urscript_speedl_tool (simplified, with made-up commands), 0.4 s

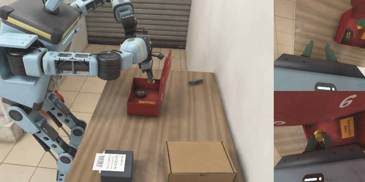R 82 688 1094, 25 97 -3, -13 0 -99, 27. L -6 635 1265, 19 98 -3, -13 0 -99, 41. Base. Camera 799, 0 58 82, 100 -1 0

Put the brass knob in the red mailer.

right: speedl(in_tool([-0.040, 0.000, 0.166, 0.00, 0.00, 0.00]), a=5)
right: rq_move(202)
left: speedl(in_tool([0.000, 0.000, 0.000, 0.00, 0.00, 0.00]), a=5)
left: rq_move(161)
set_base([0.000, 0.000, 0.000])
